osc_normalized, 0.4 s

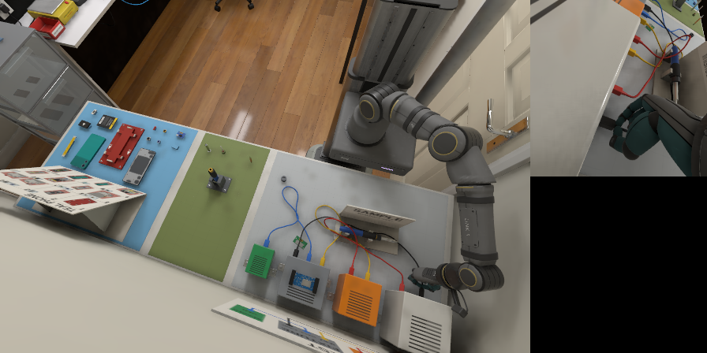R 549 264 35, 29 40 -87, -26 -84 -47, 0, tips 12 34 90, 16 46 91, 5 38 52. Base. Camera 658 -144 900, -34 -18 -92, -31 95 -7

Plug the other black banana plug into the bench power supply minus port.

[0.040, 0.004, 0.005, 0.000, 0.000, 0.000, 0.99, 0.000, 0.000, 0.000, 0.000, 0.000, 0.000, 0.000, 0.000, 0.000, 0.000, 0.000, 0.000]
